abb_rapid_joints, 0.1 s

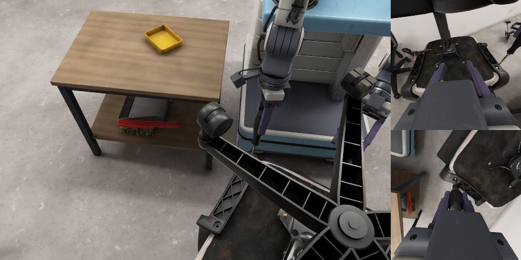R joints 10 31 126 0 16 -112, 653 -254 662, 13 -2 -99, 97 20 12, 27. L joints -29 58 141 0 -84 0, 679 -38 650, 79 -45 -42, -49 -87 0, 50. Torso joints 494. Camera 1136 -346 1288, -58 -9 -81, -14 99 -1
T_ROB_R: MoveAbsJ [10.5,31.0,125.7,-0.1,15.8,-111.9], vmax, fine, tool0;
T_ROB_R: g_MoveTo 27.2;
T_ROB_L: MoveAbsJ [-29.2,57.9,141.1,-0.2,-84.5,-0.1], vmax, fine, tool0;
T_ROB_L: g_MoveTo 50.0;
Set_torso [494.0];

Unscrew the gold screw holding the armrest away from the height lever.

T_ROB_R: MoveAbsJ [10.1,31.3,125.5,-1.3,16.0,-77.6], vmax, fine, tool0;
T_ROB_R: g_MoveTo 0.1;
